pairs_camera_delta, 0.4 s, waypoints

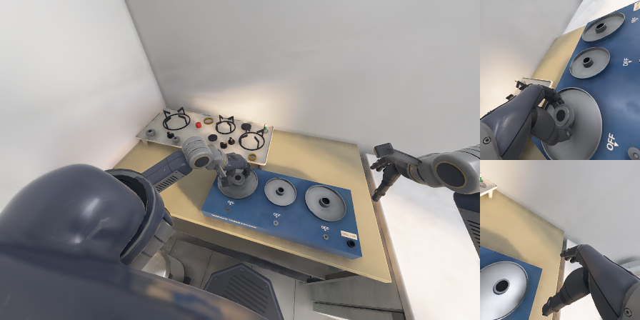R 401 62 471, 0 64 77, 47 -68 57, 96, tips 15 -12 123, 21 106 124, 4 106 125, -13 107 122, -28 104 102. L -8 70 620, 2 63 78, -83 44 -34, 47, tips 16 -15 124, 24 -77 125, 6 -77 125, -10 -43 56, -22 -42 51. Base. Head 28 50. Camera 611, 0 -64 -77

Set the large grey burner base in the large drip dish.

R: position x=+0 y=+0 z=+0 rotation rx=+0.0 ry=+0.0 rz=+0.0 | L: position x=+0 y=+0 z=-1 rotation rx=+0.0 ry=+0.0 rz=+0.1 grip=+1 thumb thumb_x=-1 thumb_y=+1 thumb_z=+0 index index_x=+0 index_y=-2 index_z=+0 middle middle_x=+0 middle_y=-2 middle_z=+0 ring ring_x=+0 ring_y=+1 ring_z=+0 little little_x=+1 little_y=+1 little_z=+1 | base forward=+0 left=+0 turn_left=+0.0 | head pan=-0.2 tilt=+0.0
